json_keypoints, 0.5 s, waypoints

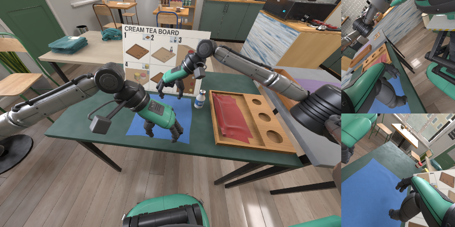R 541 -79 87, 0 0 -100, 29 96 0, 57, tips 15 11 124, 24 83 126, 6 83 125, -10 40 66, -21 39 59. L 351 -22 88, 0 0 -100, 29 96 -1, 57, tips 15 -10 125, 24 -83 125, 7 -83 125, -10 -40 66, -21 -39 59. Base. Camera 172 -10 421, 62 -12 -77, -15 -99 3
{"right": {"points": [541.4, -78.9, 206.7, 530.1, -116.0, 86.7, 552.6, -41.9, 86.6], "thumb": [15.1, 10.5, 124.2], "index": [24.0, 82.8, 125.6], "middle": [6.1, 83.2, 125.2], "ring": [-9.7, 40.4, 66.1], "little": [-21.0, 39.2, 59.4]}, "left": {"points": [351.2, -21.5, 208.0, 361.9, 14.9, 87.8, 339.5, -59.0, 88.2], "thumb": [14.9, -10.5, 124.6], "index": [24.1, -82.6, 125.0], "middle": [6.7, -82.9, 125.4], "ring": [-9.6, -40.0, 66.0], "little": [-21.3, -38.9, 59.5]}, "base": [0.0, 0.0, 0.000]}

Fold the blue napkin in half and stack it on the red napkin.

{"right": {"points": [540.9, -81.5, 206.7, 529.7, -118.4, 86.6, 552.2, -44.0, 86.8], "thumb": [15.2, 10.3, 124.2], "index": [24.0, 83.0, 125.6], "ring": [-9.8, 40.4, 66.2], "little": [-21.6, 38.9, 59.5]}, "left": {"points": [350.7, -24.1, 208.1, 361.5, 12.9, 88.0, 339.0, -61.4, 88.1], "thumb": [15.0, -10.5, 124.5], "index": [24.1, -82.8, 125.0], "middle": [6.6, -83.0, 125.4], "ring": [-9.7, -39.9, 66.0], "little": [-21.1, -39.0, 59.3]}, "base": [9.8, 23.5, -0.003]}
